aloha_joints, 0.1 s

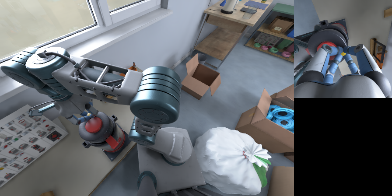R joints -62 -7 -15 109 0 86 88, 230 385 361, 0 0 -100, 94 -33 0, 10, tips 0 -13 157, 14 0 157, 0 16 157, -15 0 157. Torso joints 590. Base. Camera 9 153 788, 53 -8 -84, -14 -99 0
[-1.077, -0.128, -0.264, 1.894, 0.005, 1.507, 1.537, 0.06, 0.000, -0.013, 0.157, 0.014, 0.000, 0.157, 0.000, 0.016, 0.157, -0.015, 0.000, 0.157, 0.590, 0.000, 0.000, 0.000]

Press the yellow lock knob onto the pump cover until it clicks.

[-1.079, -0.129, -0.266, 1.914, 0.005, 1.491, 1.540, 0.00, 0.000, 0.004, 0.147, -0.013, 0.002, 0.139, -0.001, -0.014, 0.137, 0.013, 0.002, 0.138, 0.589, 0.000, 0.000, 0.000]
